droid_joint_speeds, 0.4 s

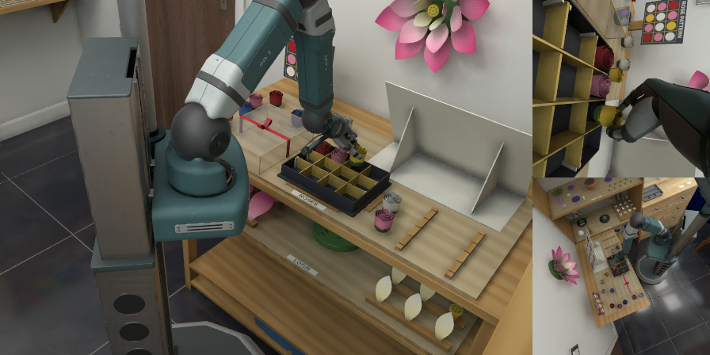R joints -36 39 128 -43 -58, 501 298 101, 69 -13 -72, 20 98 1, 23, tips 15 21 124, 15 73 125, 6 44 68. Torso joints 636. Base. Camera 38 -822 859, 15 79 -59, 99 -15 5

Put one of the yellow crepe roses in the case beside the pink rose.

[0.00, 0.23, -0.08, -0.15, 0.00, 0.92, 0.000, 0.000, 0.000, 0.000, 0.000, 0.000, 0.000, 0.000, 0.000, 0.000, 0.000, 0.000, 0.000]
